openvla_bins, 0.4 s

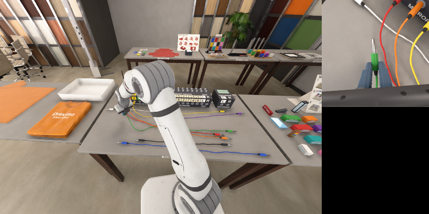R -266 46 792, -23 53 81, 72 -47 51, 12. Base. Camera 1490, 0 -74 -68

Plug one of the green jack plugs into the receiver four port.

150 111 140 128 173 168 1 128 128 128
